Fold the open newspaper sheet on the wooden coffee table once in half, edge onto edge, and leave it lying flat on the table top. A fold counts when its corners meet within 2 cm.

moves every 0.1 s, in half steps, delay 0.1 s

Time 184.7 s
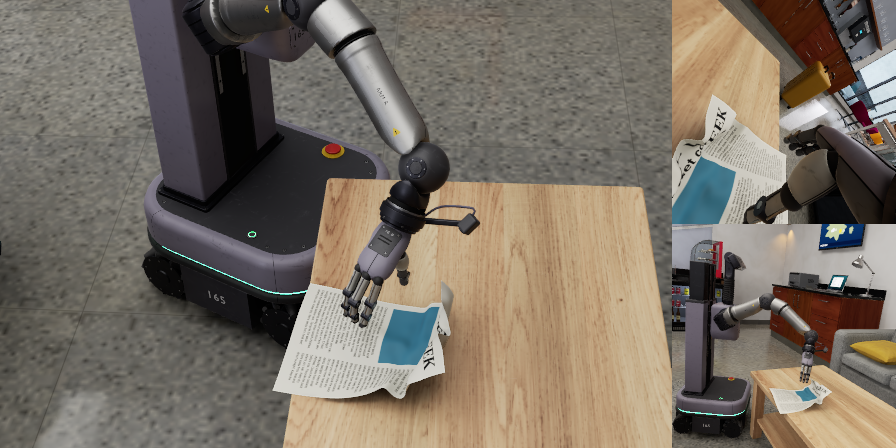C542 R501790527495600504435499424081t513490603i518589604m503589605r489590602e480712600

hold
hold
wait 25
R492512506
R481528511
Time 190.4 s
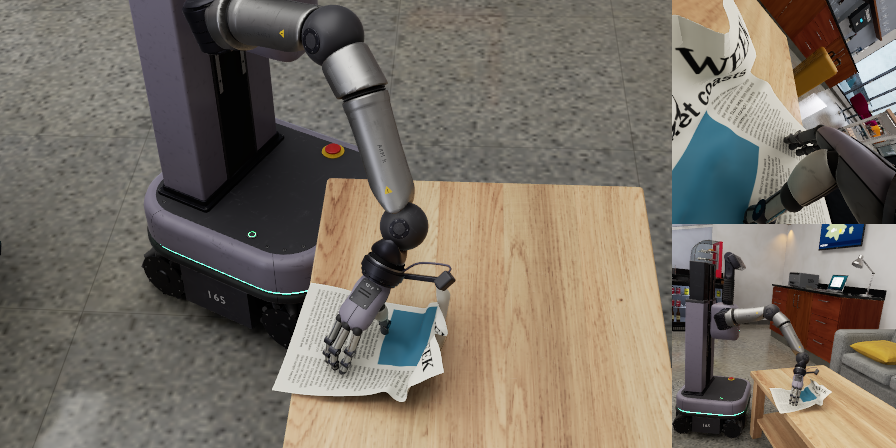C542 R493819531494600503433498426081t513491602i518589604m503590605r489590602e486725598

Rt501505501
Rt501505501
hold
Rt500502501
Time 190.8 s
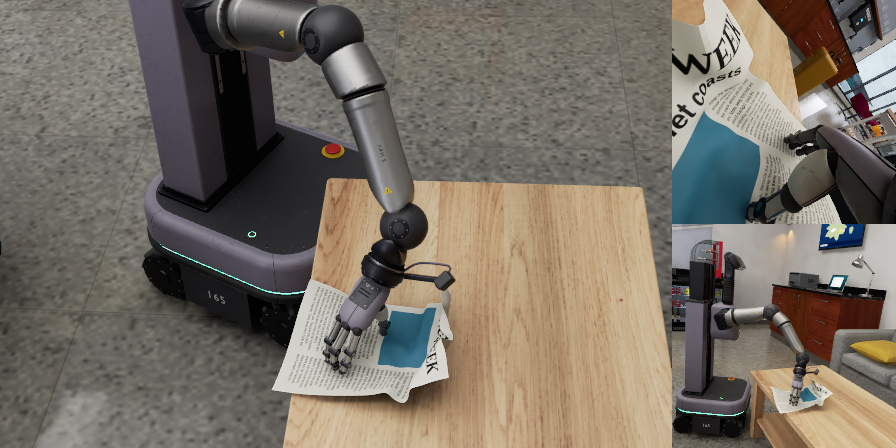C542 R493819531495600503433498425081t513493603i518589604m504591605r489590602e486725598

Rt500501500m500499500
Rm500498500
hold
hold
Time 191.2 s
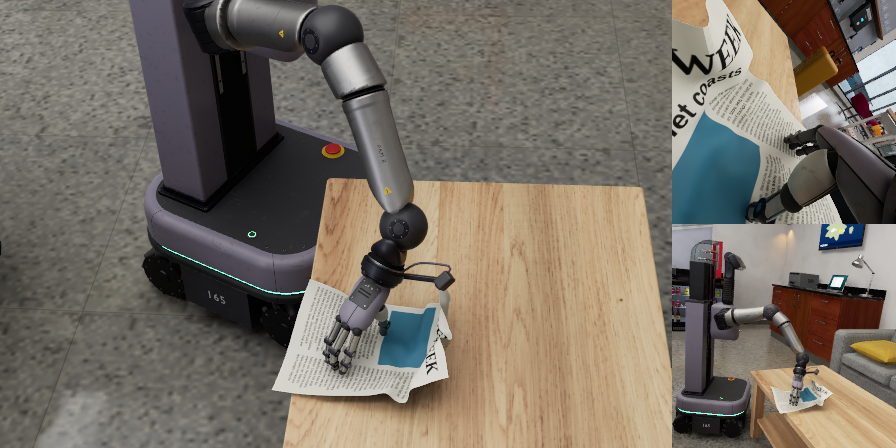C542 R493819531495600503433499425081t513493603i518589604m503590605r489590602e486725598

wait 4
Rm500497501
R500502502500498500500
R502504504500494500500
R508506506500488500500
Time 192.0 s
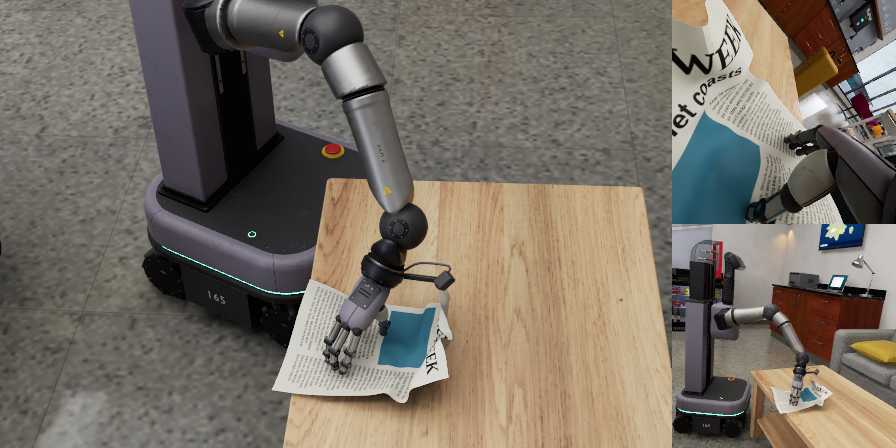C542 R493819531495600503434498425081t513493603i518589604m503590605r489590602e486724598

R515506511500480500500m501497501
R521506513500470500500
R527506518500460502500t500501501
R529506520500454502500m501496501
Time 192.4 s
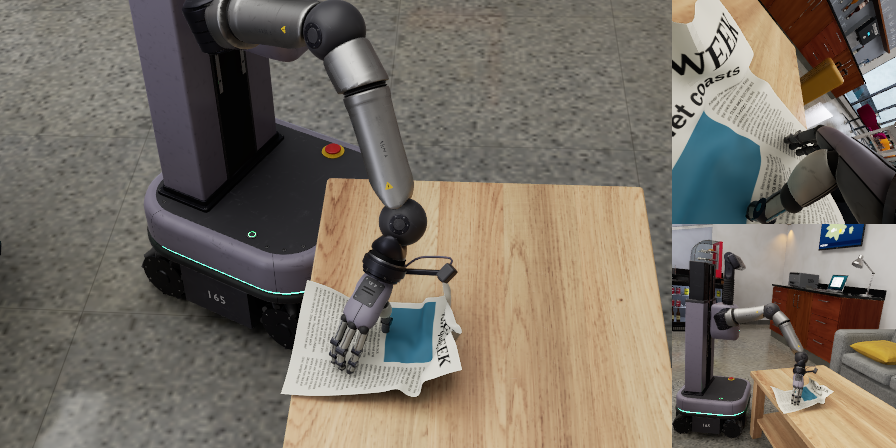C542 R496819532494600502445498416081t513494603i518589604m503590605r489590602e487723600

R531508522500452502500
R531508522500450500500
R529508522500450500500
R527508522500450500500t501499499
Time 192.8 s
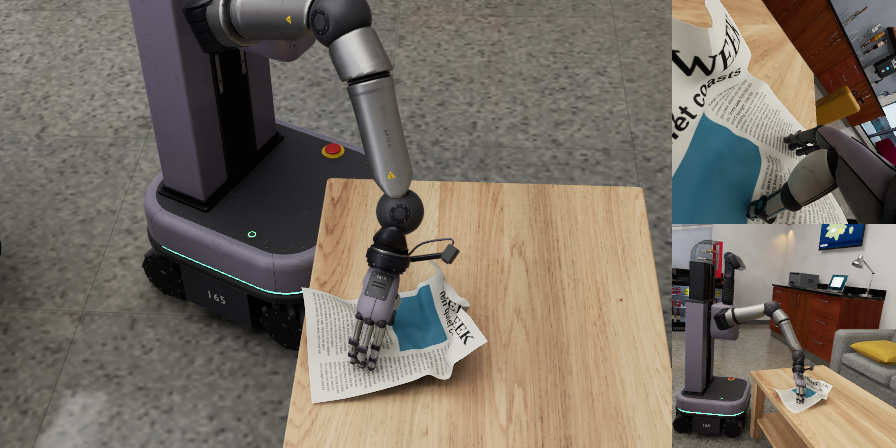C542 R501819535494600500470498405081t513495604i518589604m503589606r489590602e489720604

R525508522500448502500m501498500
R523508519500448502500
R521508519500448500500t501500500
R517508519500450500500t501501501
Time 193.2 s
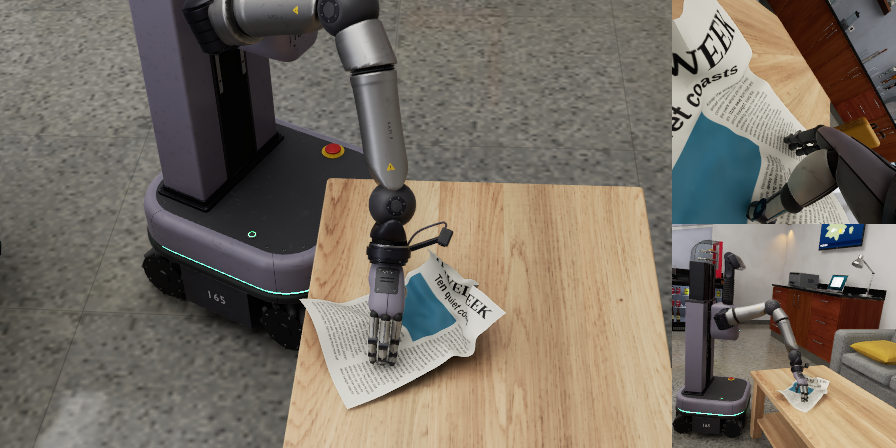C542 R505819538494600498498498400081t513494603i518589604m504589605r489590602e493719609

R517508519500450500500
R515508519500450502500m500499501
R513508519500448502500
R511508517500448502500t501500500
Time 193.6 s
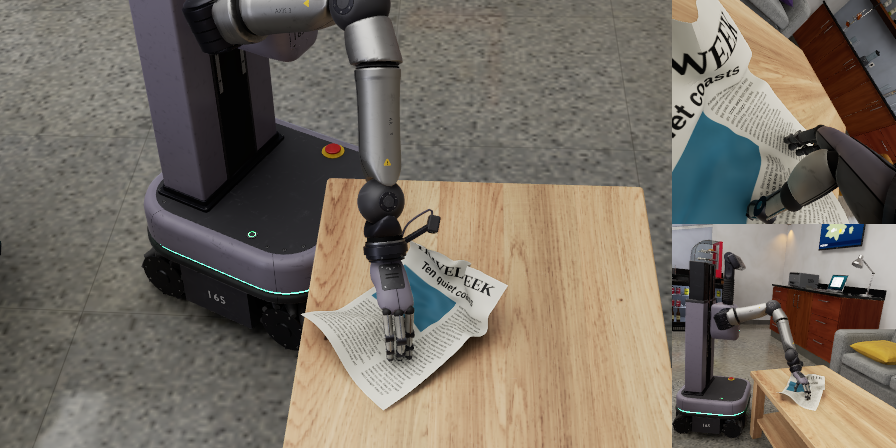C542 R507819540494600497526499403081t514494604i518589604m503590606r489590602e497722615

R509508517500448500500
R507508516500450500500t500499500m501498500
R507508516500448500500
R505508514500448500500
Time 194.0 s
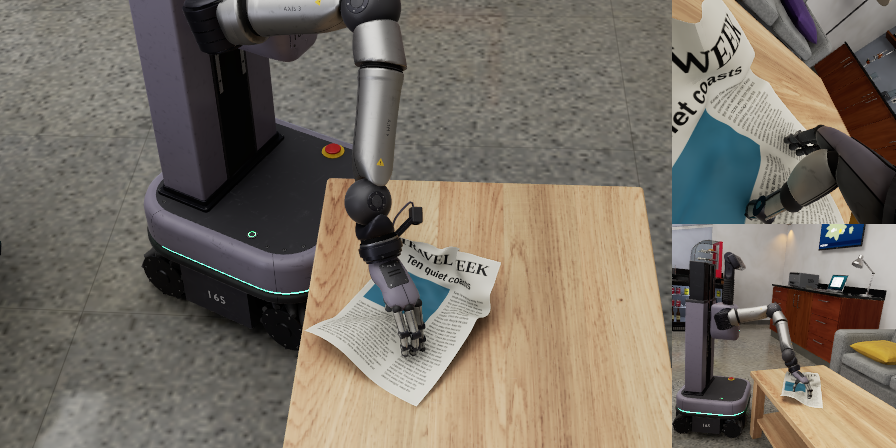C542 R509819542496600496551499414081t514493603i518589604m503590605r489590602e500726618

R503508514500448500500
R499508514500448500500t499501500
R497508514500448500500t498501500
R495506512500450500500
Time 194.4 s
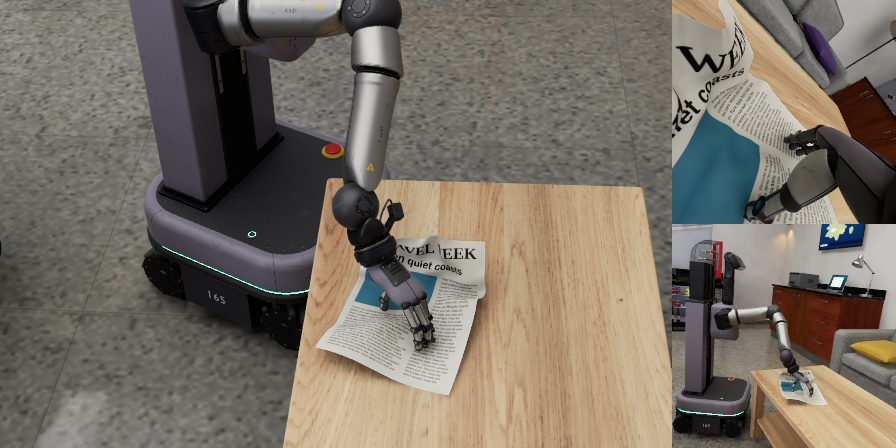C542 R509819544497600495574499432081t515493603i518589604m503590605r489590602e500728617

R495508512500450500500
R493508512500448500500t497501500
R491508512500448502500
R489508509500448502500m501497501
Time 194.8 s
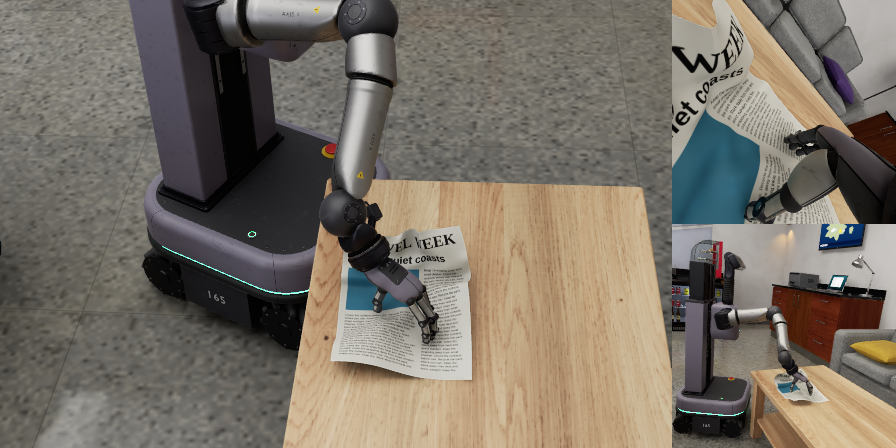C542 R509819546498600494589499455081t514493603i518589604m503590605r489590602e498729613

R489506509500448500500
R489508511500448500500t498501500
R487508509500448500500
R485508509502450502500
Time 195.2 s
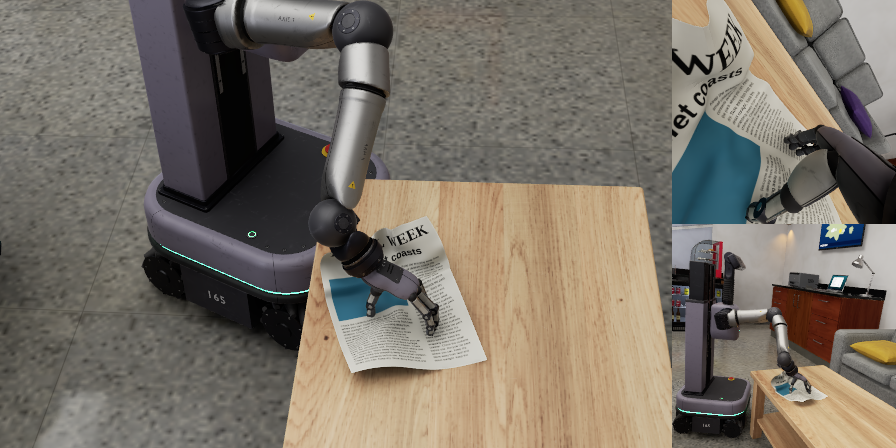C542 R507819547501600493599498486081t512493603i518589604m503590605r489590602e496731609

R483508509502450502500t499501500
R481508509502448502500
R479508509500448502500m502496501
R480508507500448502500t500501500
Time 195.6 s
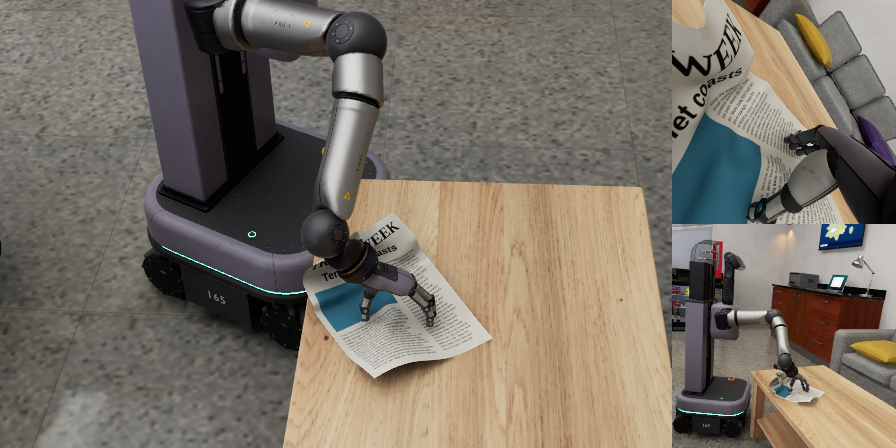C542 R505819548502600493599499510081t512494603i518589604m503591605r489590602e494733604

R478508507502448502500
R478508507502448502500
R476508507502450502500t500501501m502495501
R474508506500450502500t501501501
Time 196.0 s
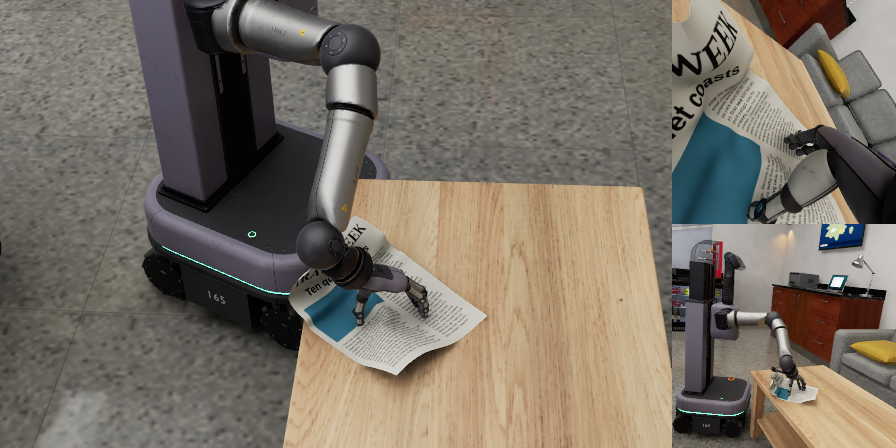C542 R502819549504600495593499538081t512494603i518589604m504590605r489590602e491736601

R472508506500450502500
R472508506500448502500
R470508504502448502500t501499500m501496501
R470508504502448502500
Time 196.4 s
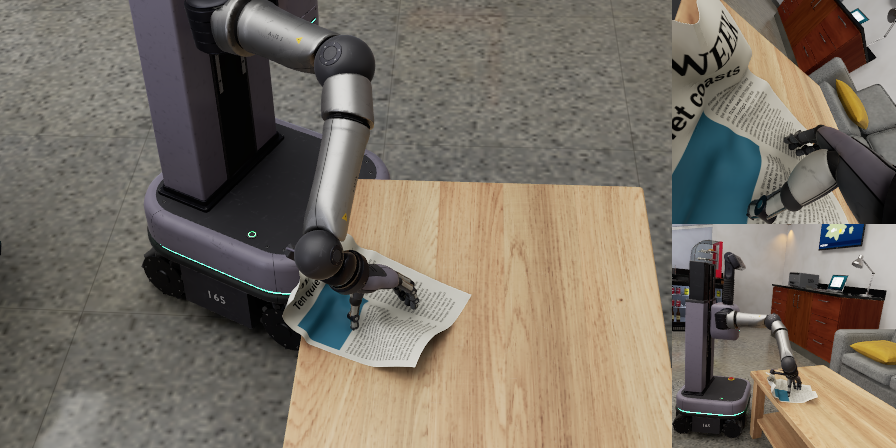C542 R498819550505600495579499562081t513495604i518589604m504589605r489590602e489739598

R470508504500452502500
R472508504500456502500m500496501
R476508503500464502500
R480508501500472502500
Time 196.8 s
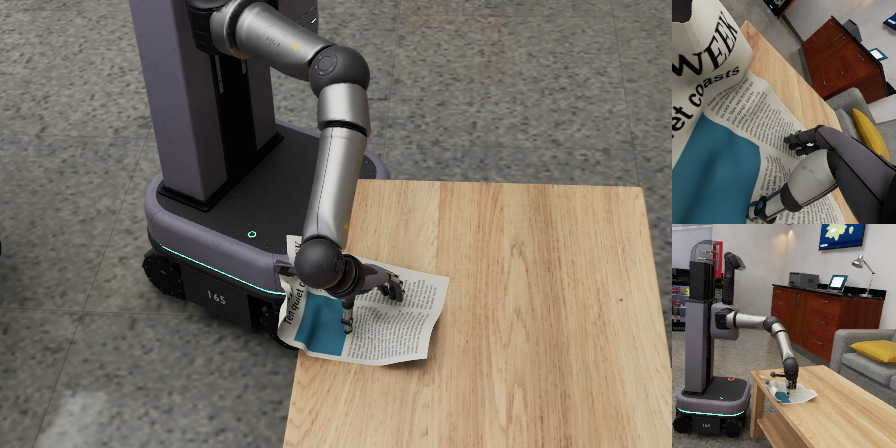C542 R494819551506600497561499579081t513494603i518589604m503589605r489590602e487741596

R486508501500482502500
hold
Rt502500500
Rm502497501
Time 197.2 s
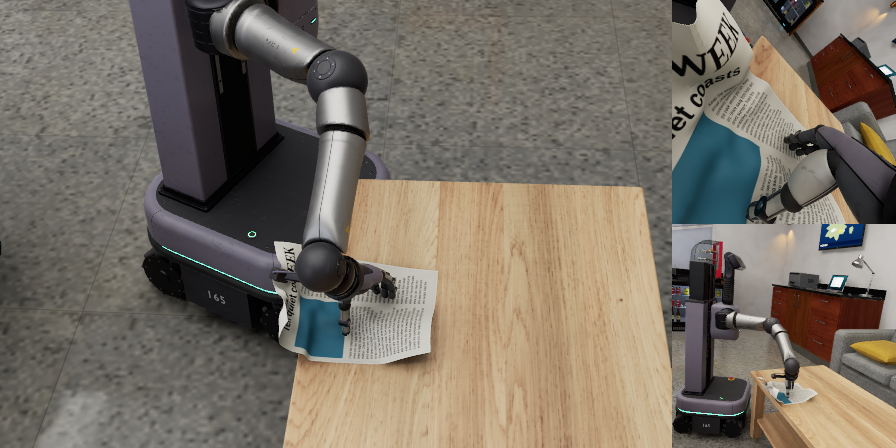C542 R493819551506600498554498584081t513493603i518589604m503589605r489590602e487742595

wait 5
Rm502497501
hold
hold
Rt502500500
Rm503497501
hold
Rt503501500
hold
hold
hold
Rt502501500m501497501
hold
Rt501501500
hold
hold
hold
hold
Rm501497501
Rt501500500
Rm500497502
Rt500501500
R500496500500500500500
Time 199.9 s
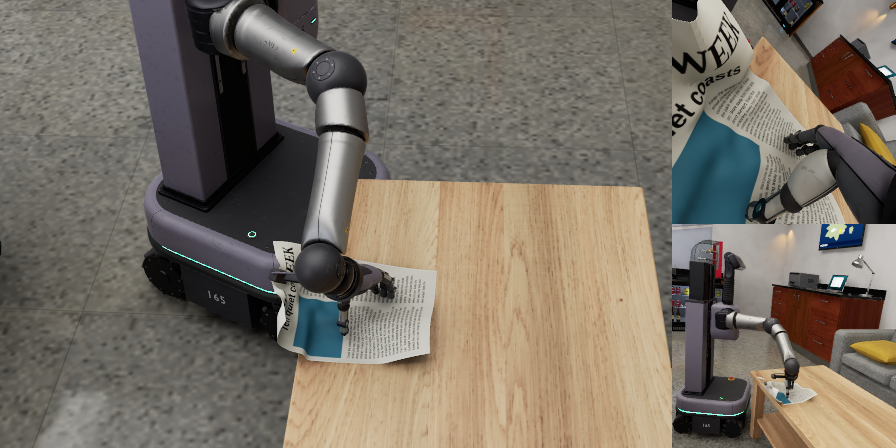C542 R493819551506600498554498584081t514493603i518589604m503590606r489590602e486742595

R500492500498500502500m501496501
R500478502
R500458502
R498436504t499497501m500502499
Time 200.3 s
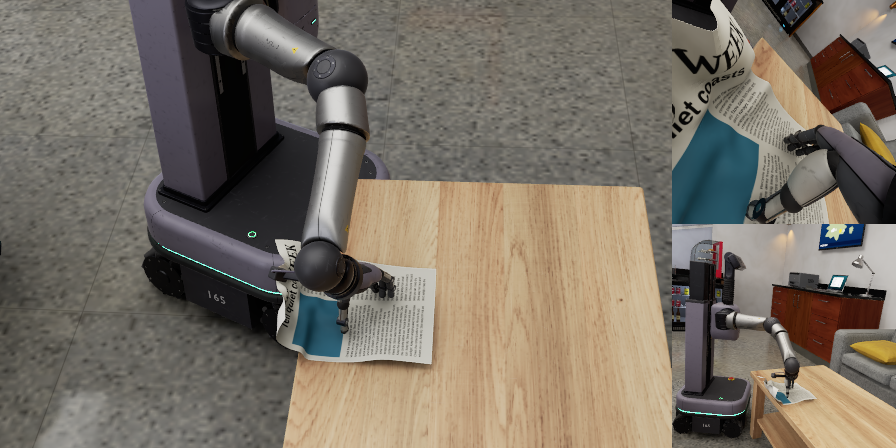C542 R493816551506600498555499584081t514494603i518589604m504586607r489590602e487740596

R494414504500504500500t499496501m499503499
R492410508500514500500
R490420507500528500500t500499500
R489436509500540500500
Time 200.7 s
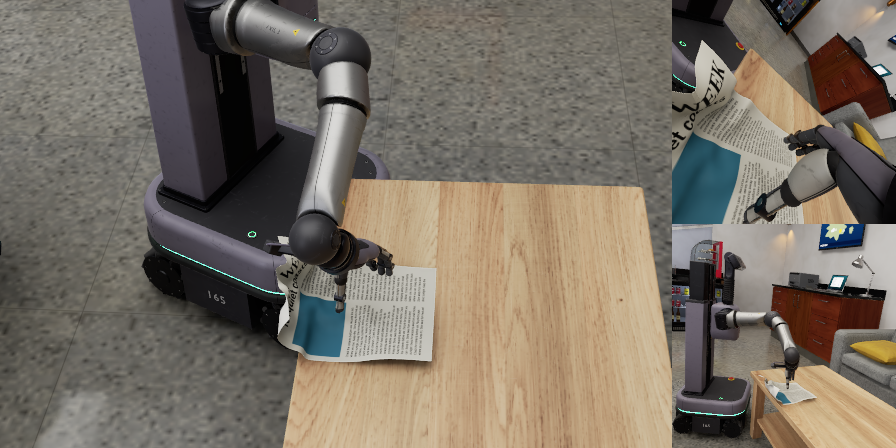C542 R492803551505600497560499580081t513490603i518589604m503589606r489590602e488731599

R487446509500546500500
R487452509500550500500
R485454511500550500500
R485458511500550500500
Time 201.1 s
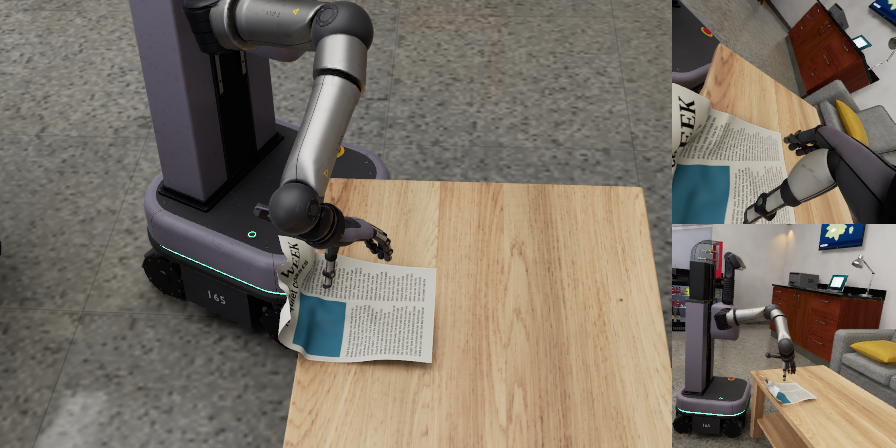C542 R490795552505600496579499561081t513490603i518589604m503589606r489590602e489723603

R483460513500550500500
R481462513500550500500
R479464513500550500500
R479468515500550500500
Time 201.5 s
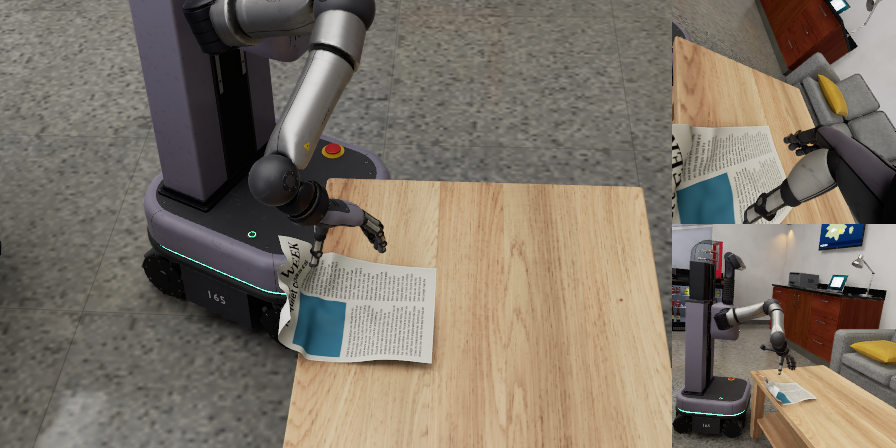C542 R487788554503600495593499536081t513490603i518589604m503589606r489590602e490717608

R477470515500550500500
R475472517500550500500
R475474517500550500500
R475478519500550500500
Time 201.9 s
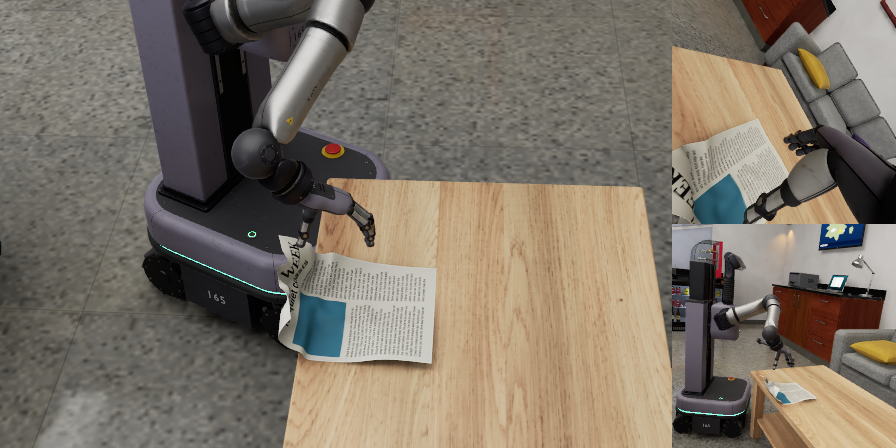C542 R483784557502600494600499508081t513490603i518589604m503589606r489590602e491712613

R475482517500546500500
R477486517500540500500
R481490513500530500500
R487492509500520500500
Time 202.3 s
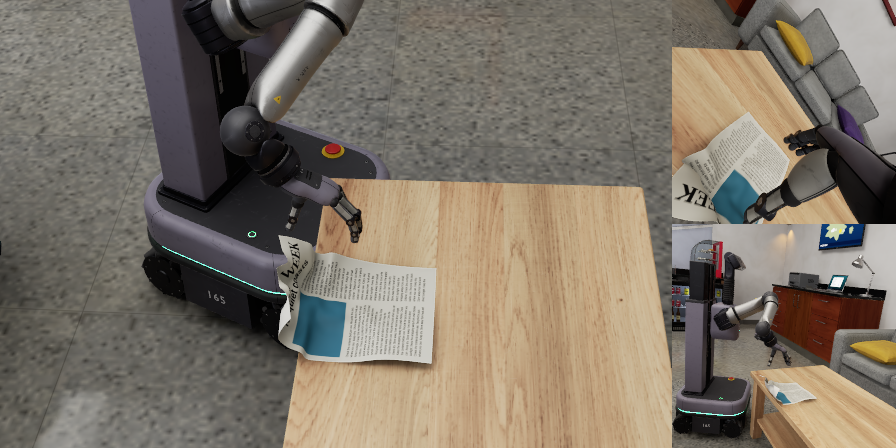C542 R479782559500600494599499485081t513490603i518589604m503589606r489590602e492709618

hold
hold
hold
hold
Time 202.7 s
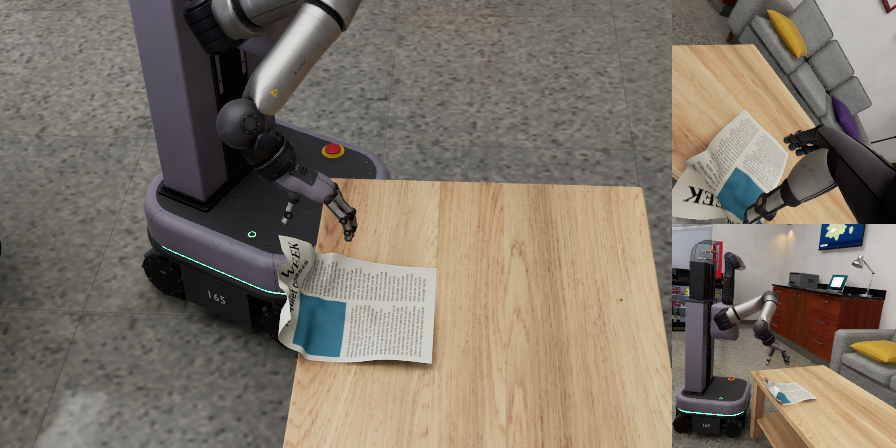C542 R478781559500600494598499480081t513490603i518589604m503589606r489590602e493709619

R506502494502498508500t500508501i500492501m500492500r500491500
R513506487501498516500t500512501i500488501m500488500r500488500
R519520481502496526500t500512501i500487501m500489500r500488500
R521534479504496530500t499511500i500489500m500489500r500488500e528546506
R517546481504494532500t499511500i500489500m500488500r500488500
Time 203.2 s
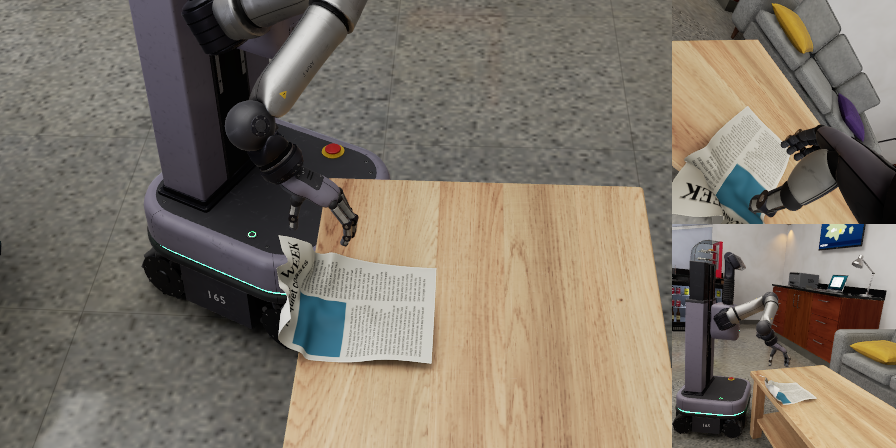C542 R480783557491599495598508482062t513502605i518576606m503578606r489577602e495713620

R511554485504494532500t500511500i500490500m500488500r500489500
R505558490504494528500t500503500i500499500m500499500r500496500
R500560494504496526500t500504499i500498499m500500499r500496500
R496560496505496524500t500503500i500497500m500496500
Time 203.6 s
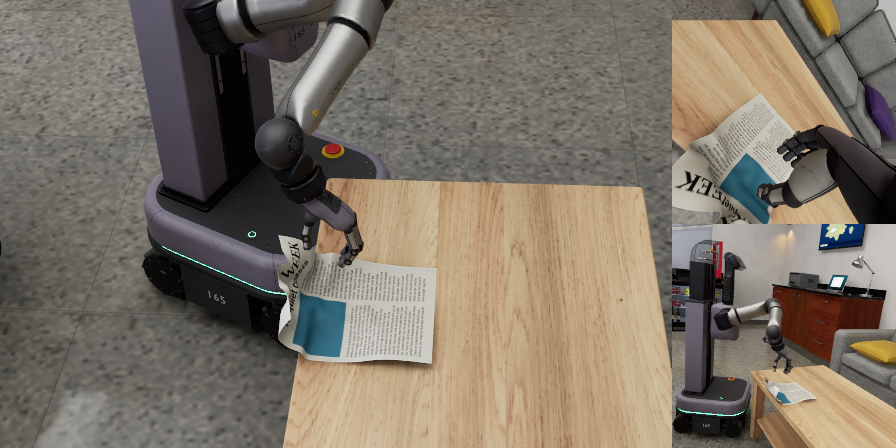C542 R481792555473596497595526485044t513512605i518567606m503568606r489566602e499721620

R494560496503496524500t500504500m500495500
R492558498503496524500i500498500m500499500
R490558499503496524500i500499500m500499500
R490558501503496524500m500499500
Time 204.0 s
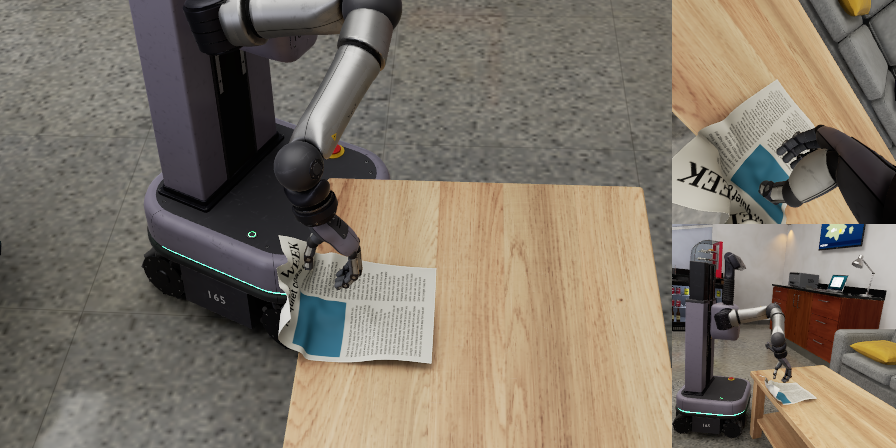C542 R479802554460592499591539488037t513515605i518564605m503565605r489564602e501729619

R488558501503496524500
R486554501503496522500
R486548501503496520500
R488536503503498518500
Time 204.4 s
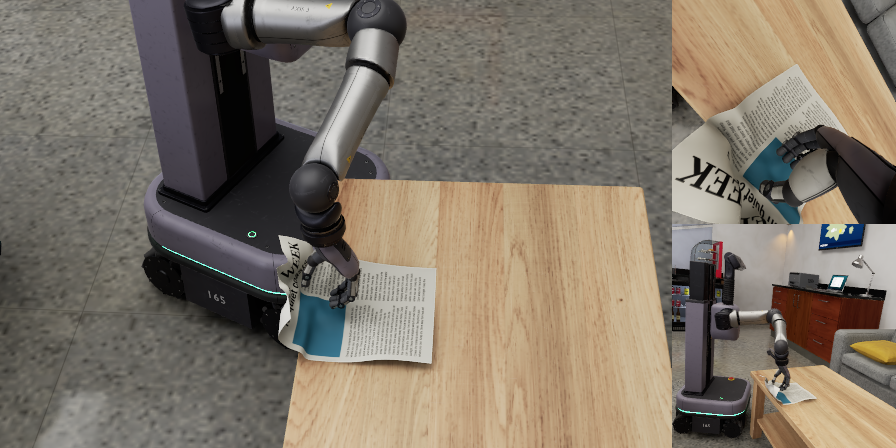C542 R477811554448586499585551491036t513516605i518564605m503563605r489564602e502736618

R492524504501498514500
R494512502
hold
R498502502
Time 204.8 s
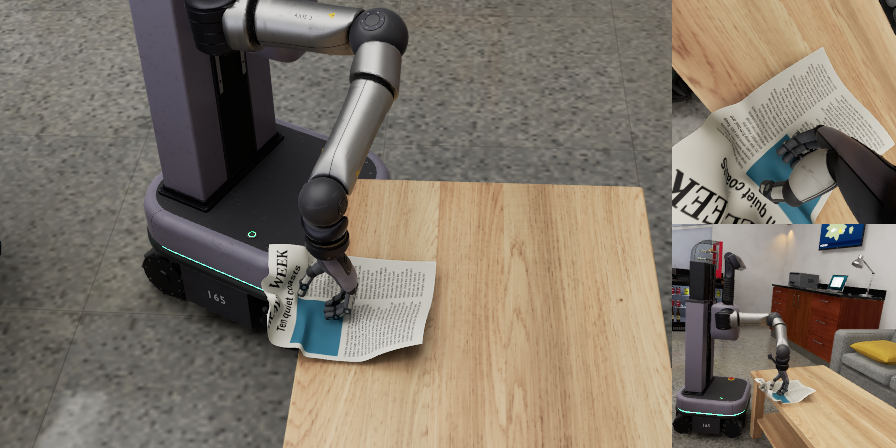C542 R475815554442582499581557492035t513516605i518563605m503563605r489564602e502739618

hold
hold
hold
hold
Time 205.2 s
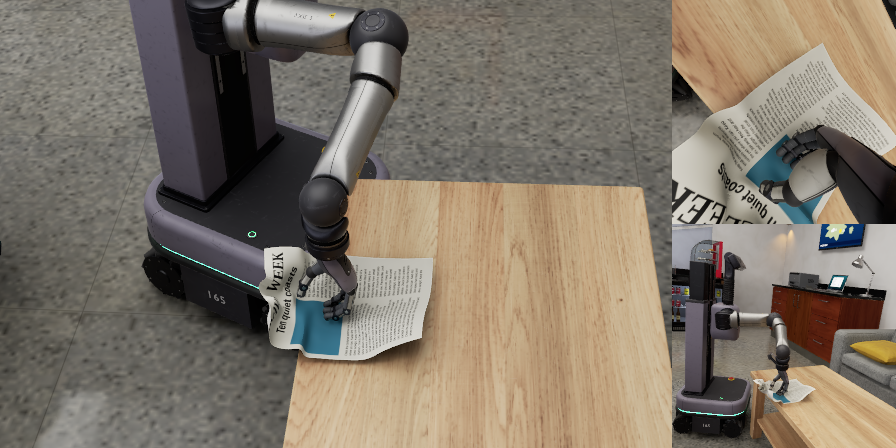C542 R475815554442582499581558492034t513516605i518562605m503563605r489564602e502739618

Ri500502500m500501500
hold
R496500502500500494500t500493500i500510500m500509500r500507500
R490502503499500480500t500488500i500517500m500516500r500512500
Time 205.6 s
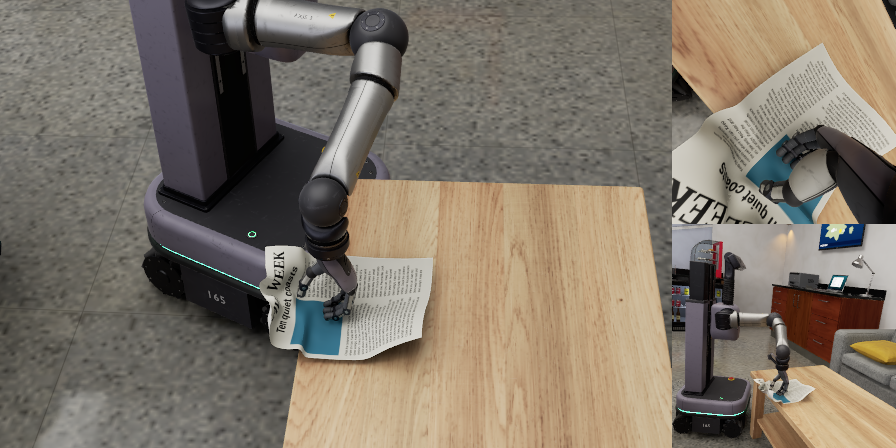C542 R475815554442582499581557492035t513515605i517562605m503563605r489564602e502739618

R486502503500500466500i500519499m500517499
R482506503499498456500i501519499m500516499
R482510503497498454500i501518499m500513499e471478452
R482514503497500452500i501516499
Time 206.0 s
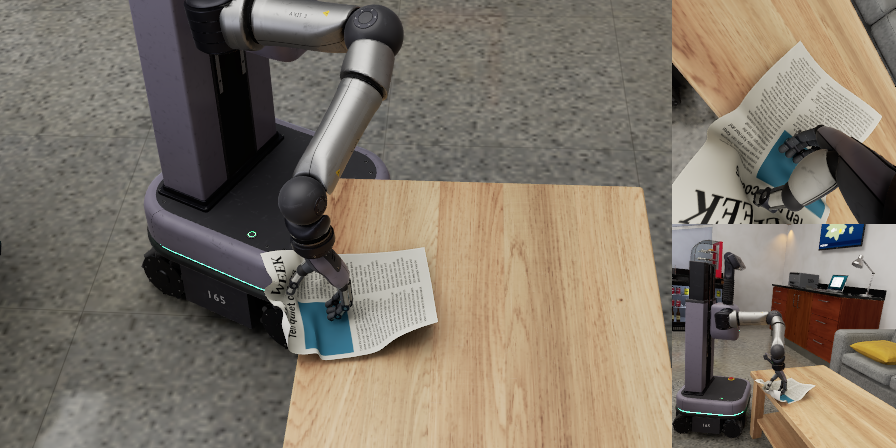C542 R473815554458591499591541492057t512504605i517572605m504576604r489575602e499734612

R482516503497500454500i501515498
R484518503497500454500m500503501
R486520503497500454500t500503500i501503500m500499501r500497500
R488520503495500454500t500504500i500496500m500495501
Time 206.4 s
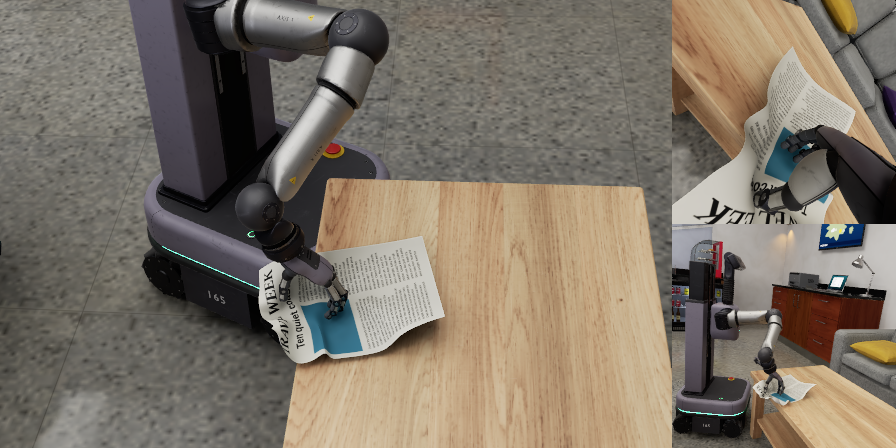C542 R471817555484599497598516492066t513504605i517580605m504585604r489575602e492732603

R490520503495500454500i500494501m500494501
R492520502495500454500
R492518502497500454500t500502500i500495501m500496501r500499500
R494520502497500454500m500497500
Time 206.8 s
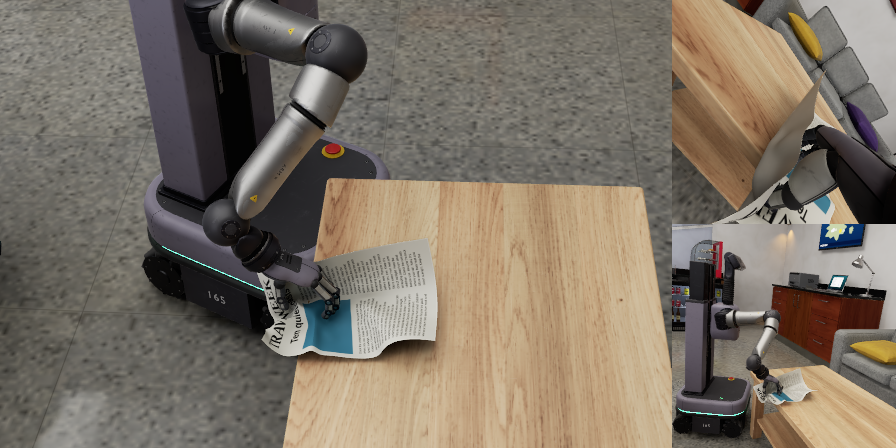C542 R471820555511599494599488492059t512507605i517577605m503580605r489573602e483733593

R496520502495502454500i500495500
R496520502495502454500m500498500r500499500
R498520500495502454500t500501500r500498500
R500522500495500454500i501497500m500498500r500497500e424536457
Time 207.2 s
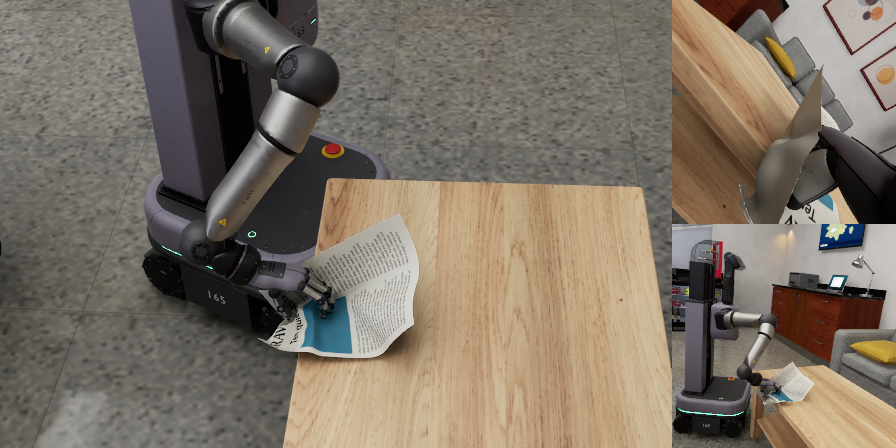C542 R471822555537593492592463492054t513510605i517574605m503577605r489572602e473738585

R502522500495500454500m500498500r500497500e410536457
R504522500495500454500r500497500e404536460
R504518498496500462500e418532469
R504514498497500476500m500499500
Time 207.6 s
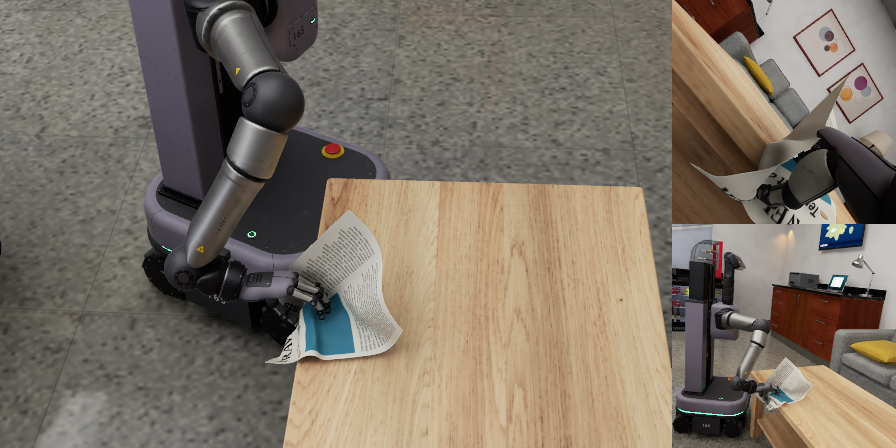C542 R471824555560579490579439493051t513511605i517574605m503575605r489570602e458743579

Ri500497501r500498500
hold
hold
hold
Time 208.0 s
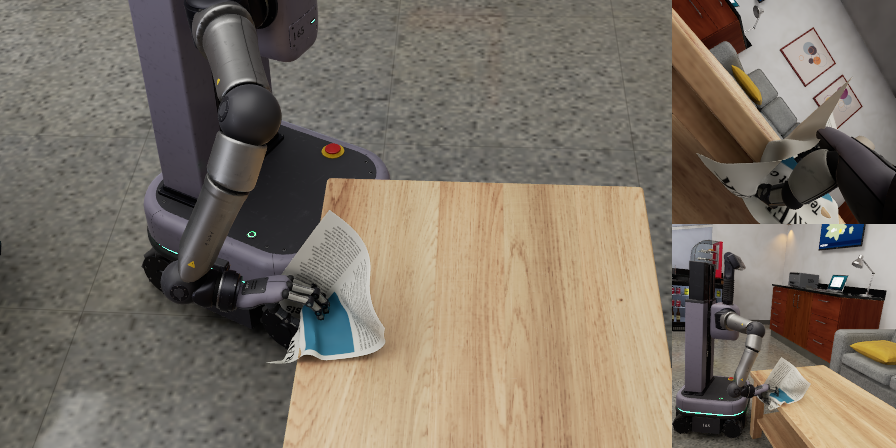C542 R472824555566574490574433494051t513511605i517574605m503575605r489570602e455744578

hold
hold
R506502498499502516500r500498500
R508498498500502532500t499496500i500499500r500502500e520450507
R508494498501502544500t499494500i500501500m500501500r500505500
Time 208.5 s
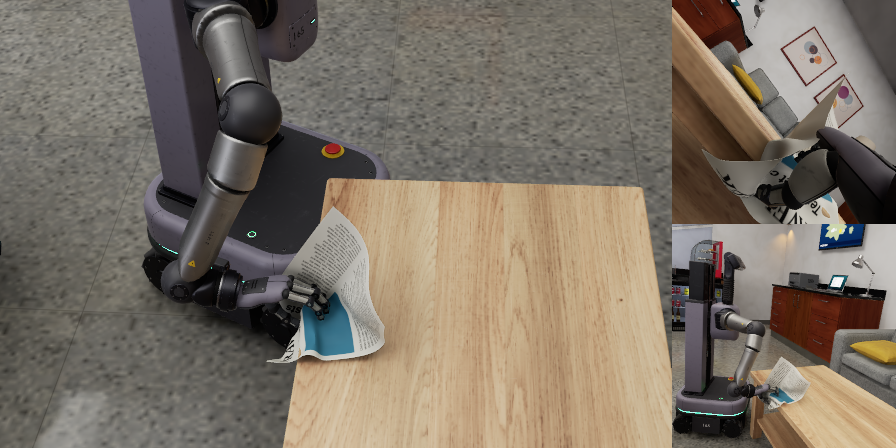C542 R472824555562578490578437493053t513509605i517575605m503575605r489570602e457742578

R504490500503502550500t500494500r500506500
R502488500505502552500i501499500
R502488500505502552500
R504488500505500552500
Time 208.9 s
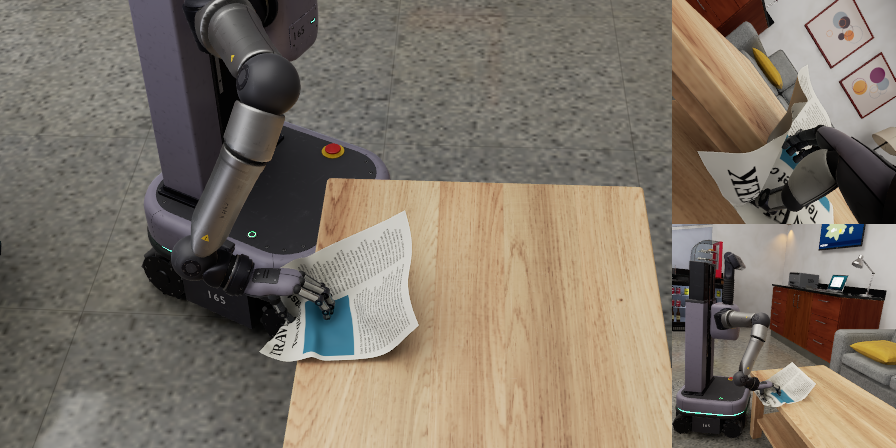C542 R472822555539592491591460492061t513504605i517577605m504577605r489576602e466731583

R504488500505500552500i501497501m500498501
R504488500505500552500
R504488500505500552500
R506490500505500554500i501496500m500497501
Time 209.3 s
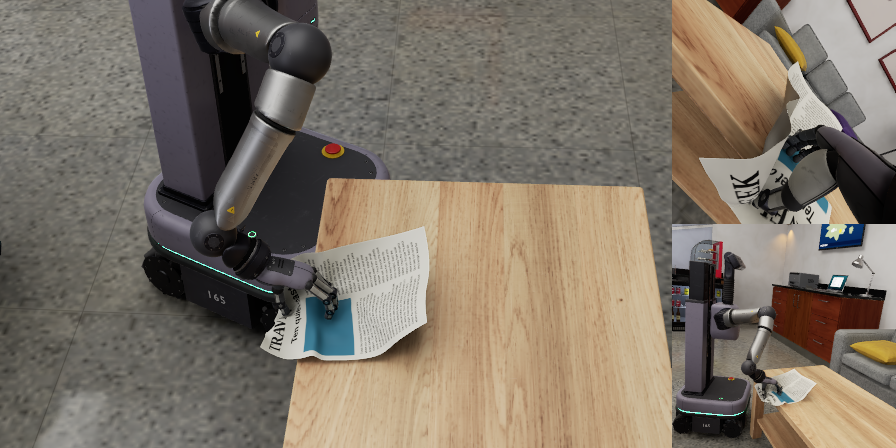C542 R472820555513599494599487491061t513503605i518577605m504577605r489576602e477725591

R506492498505500554500
R506492500505502554500
R506494500505502552500i500496501m499497501
R506494500503500554500
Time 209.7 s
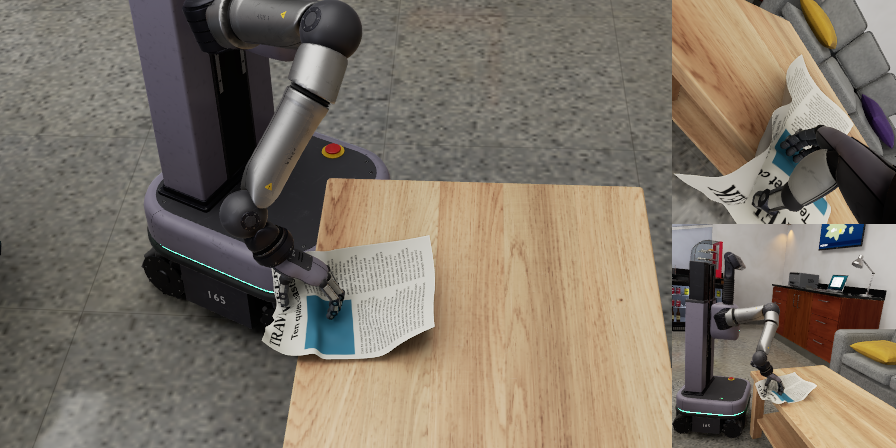C542 R472817554485599496599515491061t513503605i518577605m504576605r489576602e488723601

R508494498503500550500i500495501m499497501
R506490498502500538500
R504480500m500501500
R508458504m501502499
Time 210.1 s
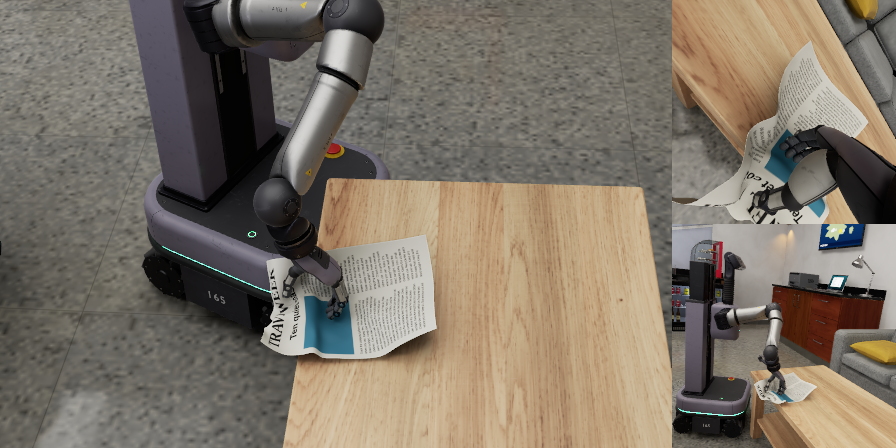C542 R473815554464593498593535492058t513503605i518573606m503574606r489576602e494724608

R514432509i500501500
R519414517497504490500i500503500
R523404523496508474500i500503499
R528400532494512462500
